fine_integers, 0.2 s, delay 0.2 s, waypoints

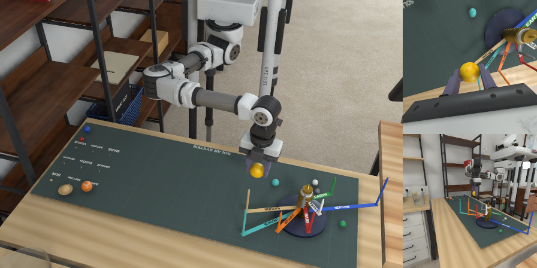R 687 223 195, 0 -1 -100, 11 99 -1, 42. Base. Camera 1542 305 1086, -72 -21 -66, -29 96 0
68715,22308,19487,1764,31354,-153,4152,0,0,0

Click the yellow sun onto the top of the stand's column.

67478,33385,20390,-1983,31278,-143,3169,-1,12,0
